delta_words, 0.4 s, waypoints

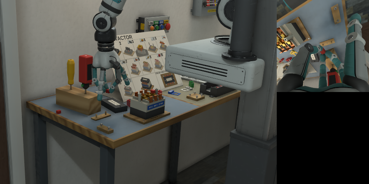R -96 423 1353, 6 100 6, -87 2 49, 13, tips 0 -14 146, 100 -32 140, 8 12 146, -9 12 146, -91 -30 145. Base. Camera 548, 1 30 95, 100 -4 0

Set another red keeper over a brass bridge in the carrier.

R right 96 up 11 away 37 cw 8 close 13t500507496i501500499m497494497r503495497l502501500 B500499500
